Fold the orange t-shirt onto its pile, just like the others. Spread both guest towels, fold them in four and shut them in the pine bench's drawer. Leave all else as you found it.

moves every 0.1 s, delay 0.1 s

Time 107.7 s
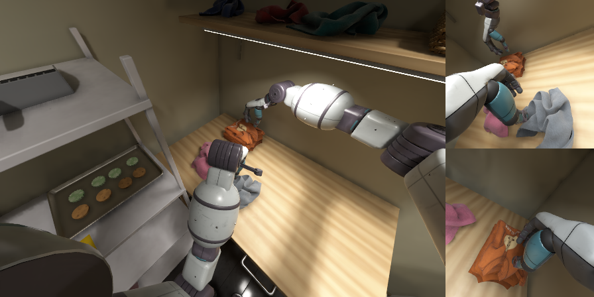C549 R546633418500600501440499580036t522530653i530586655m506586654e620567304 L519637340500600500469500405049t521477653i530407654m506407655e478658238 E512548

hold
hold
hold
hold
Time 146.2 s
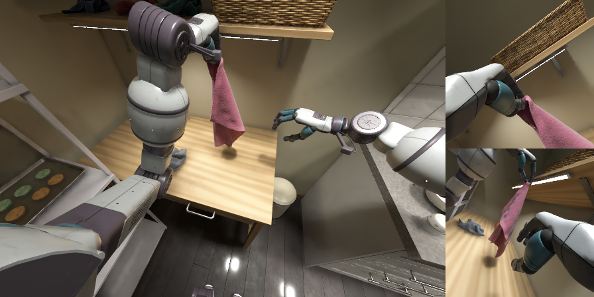C549 R565604365454582534434443548049t521523653i530593655m506593654e665567240 L495542386517577562478564427000t526449651i528427655m506431653e439622317 E512548

hold
hold
L499500501
hold
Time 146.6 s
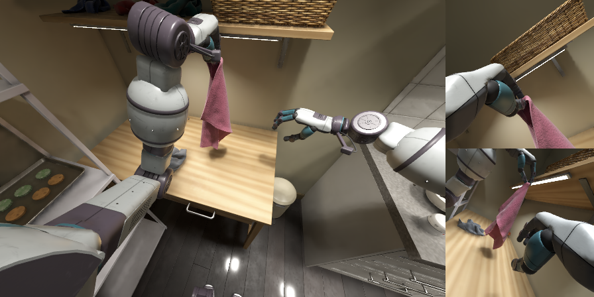C549 R565604365454582534434442548049t521523653i530593655m506593654e665567239 L495542386518577562479564427000t526449651i528427655m506431653e439622317 E512548

hold
hold
hold
hold
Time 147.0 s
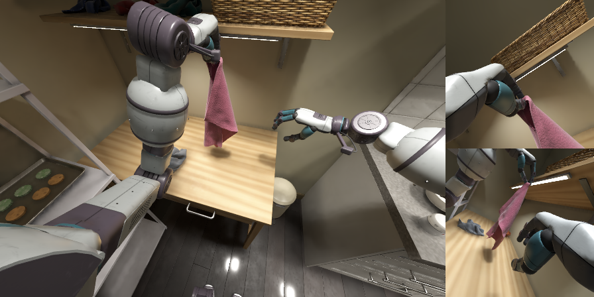C549 R565604365454582534434442548049t521523653i530593655m506593654e665567239 L495542386518576562479564427000t526449651i528427655m506431653e438622317 E512548

hold
hold
hold
hold
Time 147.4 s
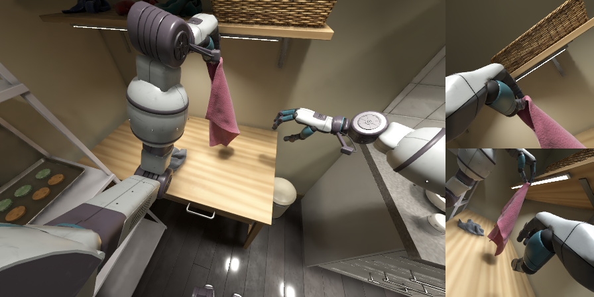C549 R565604365454582534434442548049t521523653i530593655m506593654e665567239 L495542386518577562479564427000t526449651i528427655m506431653e438622317 E512548

hold
hold
hold
hold
